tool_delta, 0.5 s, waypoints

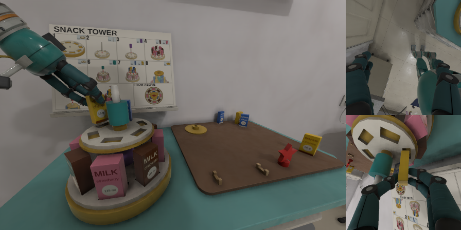R -193 51 285, 41 77 49, -87 16 47, 13, tips 0 -14 145, 12 17 147, -12 15 147. L -384 -59 -111, 0 100 0, 82 0 57, 126, tips 0 75 145, 12 -74 147, -12 -74 147. Base. Head -35 18. Camera 264, 0 31 95, 100 0 0

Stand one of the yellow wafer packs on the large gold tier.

R501504507501493492487t500511496i500492497m500490497 L500500500 B500500500 E501500
